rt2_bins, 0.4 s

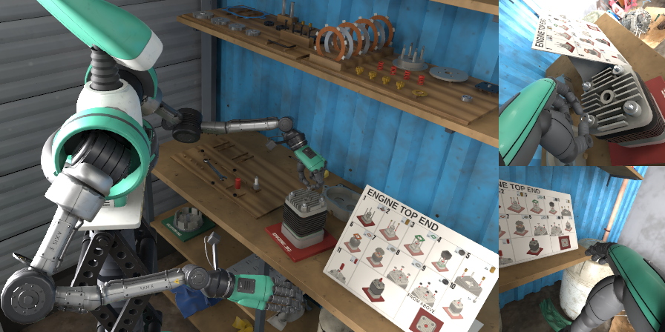R 383 -293 166, 51 29 -81, 84 -38 39, 96, tips 15 -21 118, 21 115 119, 4 116 120, -12 116 116, -28 111 97. L 582 155 176, 13 -3 -99, -61 79 -11, 4, tips 17 -32 107, 18 -59 107, 7 -44 65, -10 -43 58, -21 -41 52. Base. Camera 184 -1098 1038, 13 84 -52, 99 -12 5

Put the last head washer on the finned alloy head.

0 128 128 128 128 128 128 1 128 128 128 128 128 128 128 128 128 128 128 128 128 128 128 128 128 130 128 128 128 255 128 128 128 128 128 128 128 128 128 128 128 128 128 128 128 128 128 128
